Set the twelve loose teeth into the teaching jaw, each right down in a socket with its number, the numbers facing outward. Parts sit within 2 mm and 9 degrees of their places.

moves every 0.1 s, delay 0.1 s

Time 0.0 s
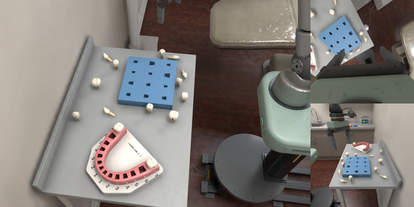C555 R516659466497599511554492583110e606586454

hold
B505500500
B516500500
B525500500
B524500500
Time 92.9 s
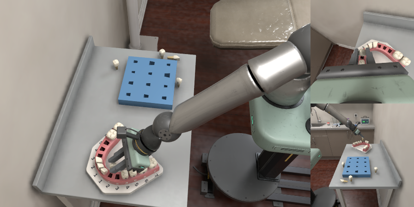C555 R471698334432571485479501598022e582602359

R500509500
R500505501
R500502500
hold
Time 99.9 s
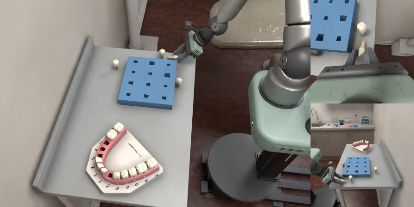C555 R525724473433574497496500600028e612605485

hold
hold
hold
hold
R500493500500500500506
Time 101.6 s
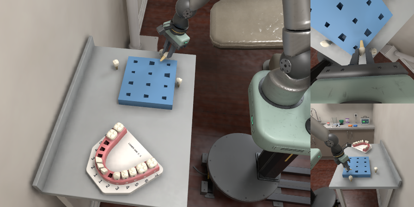C555 R513708460480598503431484571019e591588457

R486497484517482482500
R485496484518483482500e462511483
R485496484519484483500e461514483
R485496485520486484500e460516479
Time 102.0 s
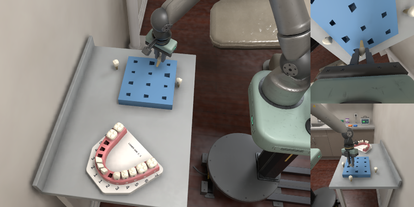C555 R506706453503596527412490546019e574593449

R485496484521488485500
R485497486520489487500
R487498488519491489500
R491501491515494492500
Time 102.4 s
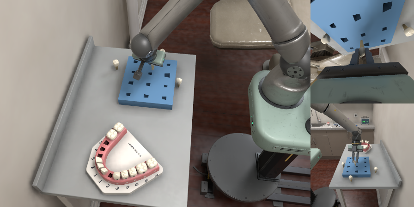C555 R500704447515581556404498529019e558601438

R494504493510497494500
R497505498
R499505499
R501503500500500500500
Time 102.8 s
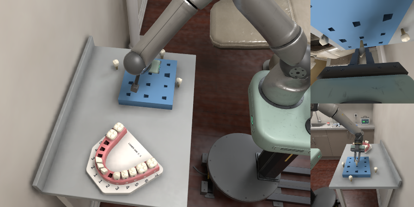C555 R498706445518575564404500526019e552605434

hold
R500500500
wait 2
R500502500
R499506500
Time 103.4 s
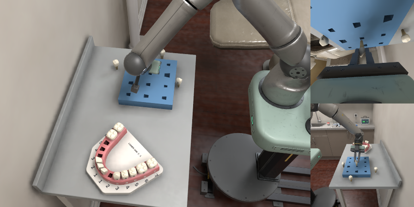C555 R498707445518575564403501526019e552605434

R499511500
R500514500501500500500e493509503
R500515500
R500514500
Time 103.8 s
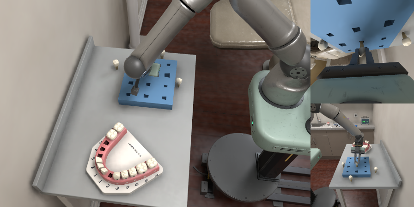C555 R498712445518574565404500526019e549609435

R500511500
R500506500
R500503500
hold
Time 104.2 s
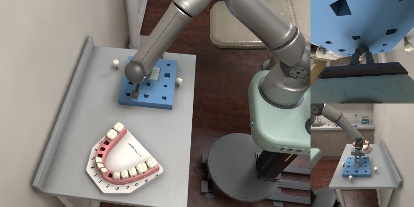C555 R498716445518574565403500526019e548611434

hold
R501501500499500500512
hold
hold
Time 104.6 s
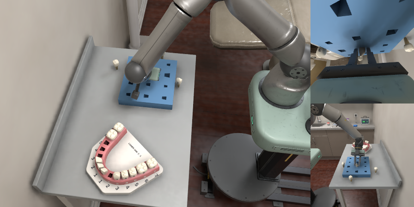C555 R498716445518574564403500526031e548611435

hold
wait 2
R499493497
R498486495500499499500
R498481493498495497500
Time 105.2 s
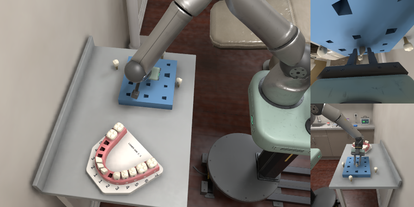C555 R497713444518575564403501526031e549609434

R498481494496491494505
R500487496493486489500
R500493499491481486500e507496514
R500497500489477485500
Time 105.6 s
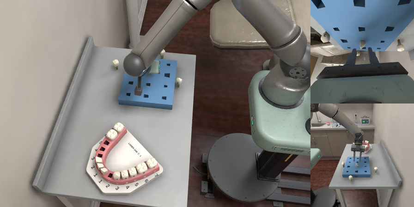C555 R497707442516578560402517504036e553605437

R500499501489475484500
R500499501489475484500
R500499501489474485500
R501499501489473486500e508500518
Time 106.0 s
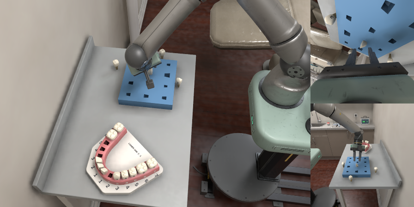C555 R497706442513585551418538457036e556604443

R501499501489473486500
R500500502489473487500
R500500501490473488500
R500499501490472489500e508503518
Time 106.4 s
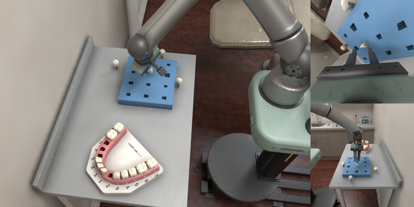C555 R497706443511590543447542426036e560604450

R500499501490471489500
R501499501490471490500
R500499500490471491500
R500499501491470492500e508506519
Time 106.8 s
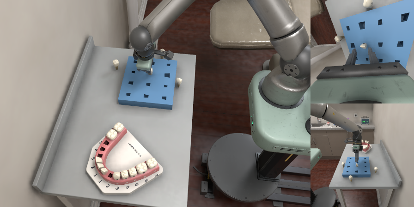C555 R497705443508595531498532405036e564606458

R500499501491470492500
R501499501491470493500
R500499501491470494500e509508519
R500499501492470495500
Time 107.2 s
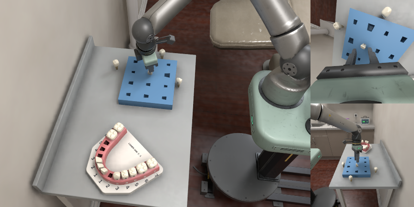C555 R498705443505598521544517412036e567609467

R500499502492470496500
R501499501492469496500e509512521
R500500501492469497500
R500499501492469498500
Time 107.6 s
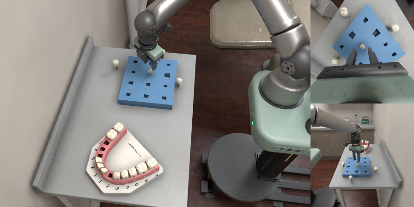C555 R498705444503599512577505436036e571614475

R500498500493469499500
R500500501493471500500e507515518
R500502501494475500500
R500504501496481501500
